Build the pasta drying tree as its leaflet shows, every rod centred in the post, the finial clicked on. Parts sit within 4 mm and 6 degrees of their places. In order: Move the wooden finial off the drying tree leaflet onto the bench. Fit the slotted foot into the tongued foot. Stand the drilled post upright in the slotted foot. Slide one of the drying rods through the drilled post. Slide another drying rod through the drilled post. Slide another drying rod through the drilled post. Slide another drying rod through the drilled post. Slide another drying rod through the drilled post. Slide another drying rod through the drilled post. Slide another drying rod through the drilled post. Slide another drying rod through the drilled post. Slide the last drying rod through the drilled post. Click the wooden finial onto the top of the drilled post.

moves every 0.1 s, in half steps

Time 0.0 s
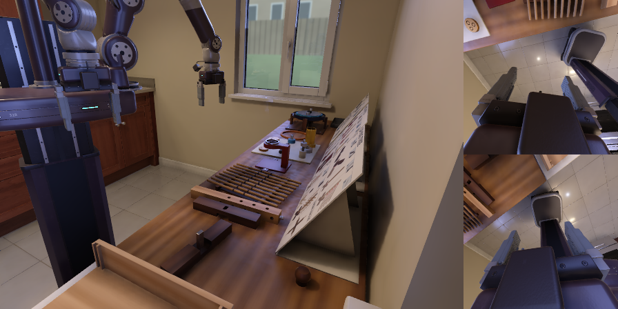C522 R420543396500600500424500435094e375432397 L481551516500600499424499435094e446440488

R498500499 L498498499
R498504499 L498502499
R498514499e500516500 L498514499e502516501
R499528497e498530499 L499528497e500532500
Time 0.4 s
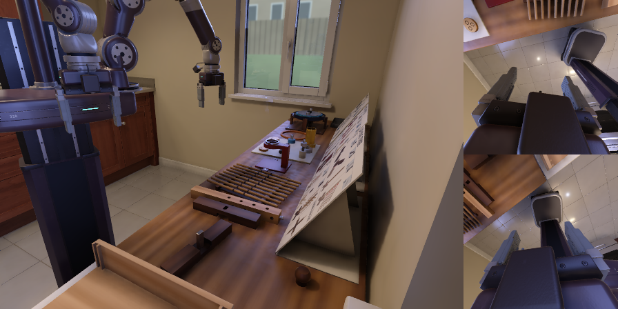C522 R420545396499600500424500435094e376434397 L481553517499600499424499435094e446441489

R499542497e500542500 L499540497e500544500
R498552499e506548500 L499550497e505548504
R498552499e506548500 L498552499e505548504
R498544499e502544501 L498546499e501546503
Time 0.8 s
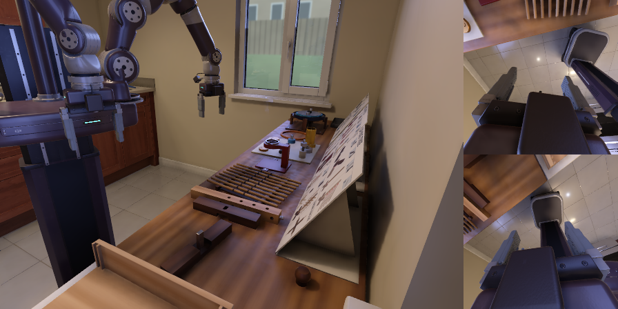C522 R420556396499600500424499435094e377443397 L481564516499600499424499435094e447451489

R498542499e500542500 L498542499e500544500
R496542499e500542500 L498538499e500542500
R496542499e500544500 L498540499e502544501
R499540497e500544500 L498540499e500544500
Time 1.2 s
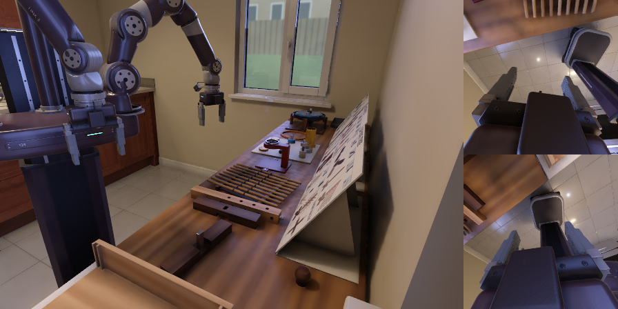C522 R420565396499600500424500435094e376452397 L481573516499600499424499435094e447460489

R501542498e500544500 L499542497e500544500
R498540499e500544500 L499538497e500542500
R498534499e494540500 L498532499e497538497
R498518499e491526501 L498518499e495526496
